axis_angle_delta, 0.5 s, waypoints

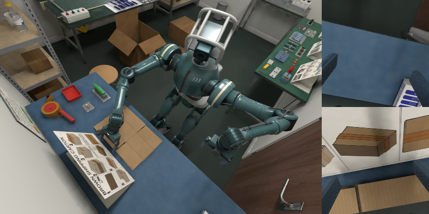R 679 -98 72, 43 1 -90, 4 -100 0, 110. L 360 382 276, 0 0 -100, 0 100 0, 110. Base. Camera 776 303 1019, -47 -32 -82, -69 71 11

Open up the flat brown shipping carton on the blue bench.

right position: 0.4 0.6 -4.6; rotation: 0.00 0.00 1.00 0.5
left position: 0.0 0.0 0.0
base: 0.0 0.0 0.0
